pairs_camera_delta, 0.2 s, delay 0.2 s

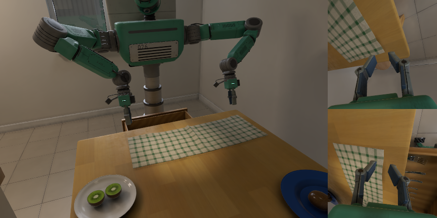R -172 64 1012, 15 98 10, -3 -9 100, 31. L 395 -37 1175, 15 98 10, -3 -9 100, 30. Base. Camera 675, -4 -90 -44

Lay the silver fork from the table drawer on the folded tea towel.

R: position x=+4 y=-17 z=+43 rotation rx=+10.0 ry=+25.1 rz=+6.0 | L: position x=-2 y=-28 z=-12 rotation rx=+10.1 ry=+9.8 rz=+4.4 grip=+3 | base forward=+0 left=+0 turn_left=+0.0
